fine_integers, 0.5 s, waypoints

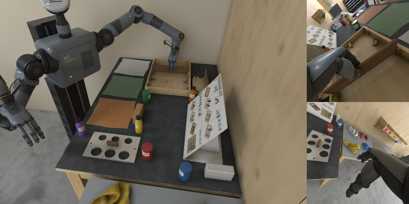R 337 -401 1067, 0 0 -100, 100 0 0, 96, tips 17 -13 122, 29 106 123, 6 107 125, -18 107 121. L 316 626 889, -4 1 -100, -46 89 3, 2, tips 17 -36 124, 24 -54 125, 6 -54 124, -13 -53 121. Base. Camera 1054 -528 1679, -47 61 -64, 78 62 1
33685,-40087,106677,22174,22223,7,9600,1683,-1268,12194,2906,10595,12350,560,10699,12462,-1797,10678,12109,31646,62604,88903,7366,-30122,-342,221,1729,-3554,12362,2409,-5410,12541,560,-5441,12442,-1314,-5337,12087,0,0,0

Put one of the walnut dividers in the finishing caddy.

33692,-40129,106659,22174,22223,11,9600,1682,-1267,12195,2905,10593,12350,560,10697,12462,-1797,10676,12109,31625,62558,87751,7368,-30138,-163,0,2182,-6356,11160,2209,-3312,11543,560,-4936,12218,-1314,-5043,11989,20,0,-3
